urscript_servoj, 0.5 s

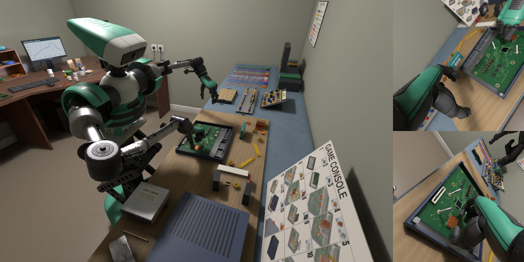R joints 90 42 -91 118 76 -47 -18, 429 24 41, 25 1 -97, -2 100 0, 14, tips 18 27 106, 17 68 108, 6 43 74, -10 40 66, -21 39 60. L joints 133 106 -108 134 90 -68 6, 398 319 162, 1 0 -100, -91 42 -1, 75, tips 15 -2 124, 24 -92 126, 6 -92 125, -10 -40 66, -21 -39 60. Torso joints 206. Base. Camera 698 -702 644, -29 78 -55, 94 34 -1
servoj([1.5656, 0.7277, -1.5904, 2.0620, 1.3254, -0.8262, -0.3099]) # right
rq_move(217) # right
set_thumb([0.018, 0.027, 0.106]) # right
set_index([0.017, 0.068, 0.108]) # right
set_middle([0.006, 0.043, 0.074]) # right
set_ring([-0.010, 0.040, 0.066]) # right
set_little([-0.021, 0.039, 0.060]) # right
servoj([2.3134, 1.8435, -1.8785, 2.3430, 1.5656, -1.1954, 0.0994]) # left
rq_move(55) # left
set_thumb([0.015, -0.002, 0.124]) # left
set_index([0.024, -0.092, 0.126]) # left
set_middle([0.006, -0.092, 0.125]) # left
set_ring([-0.010, -0.040, 0.066]) # left
set_little([-0.021, -0.039, 0.060]) # left
set_torso([0.206])
set_base([0.000, 0.000, 0.0000])

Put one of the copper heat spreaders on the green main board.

servoj([1.5480, 0.7197, -1.5989, 2.0396, 1.3144, -0.8111, -0.3243]) # right
rq_move(242) # right
set_thumb([0.018, 0.031, 0.106]) # right
set_index([0.018, 0.058, 0.108]) # right
set_middle([0.006, 0.043, 0.075]) # right
rq_move(54) # left
set_middle([0.006, -0.091, 0.125]) # left
set_ring([-0.010, -0.040, 0.065]) # left
